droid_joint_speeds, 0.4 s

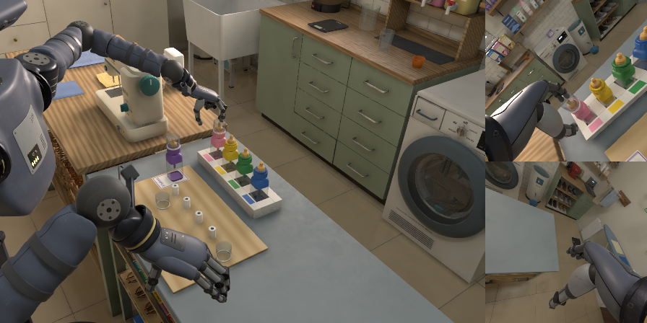R joints 41 74 -13 118 72 -90 31, 468 -389 379, 1 0 -100, 100 0 1, 96, tips 15 -12 123, 21 106 124, 4 106 125, -13 107 122, -28 104 102. L joints 73 86 -89 105 52 -44 53, 513 484 194, 8 2 -100, -96 -27 -8, 57, tips 15 -12 124, 24 -84 126, 6 -84 124, -10 -40 66, -21 -39 60. Torso joints 817. Base. Camera 507 -902 987, 7 82 -57, 100 -6 4

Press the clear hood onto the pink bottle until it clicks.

[-0.14, 0.12, 0.10, 0.04, 0.08, 0.10, 0.00, 0.00, 0.000, 0.000, 0.000, 0.000, 0.000, 0.000, 0.000, 0.000, 0.000, 0.000, 0.000, 0.000, 0.000, 0.000, 0.000, 0.13, 0.15, 0.16, 0.25, 0.14, -0.27, -0.12, 0.37, 0.000, 0.005, 0.000, 0.001, -0.002, -0.002, 0.000, 0.000, 0.000, 0.000, 0.000, 0.000, 0.000, 0.000, 0.000, 0.001, 0.000, 0.000, 0.000]
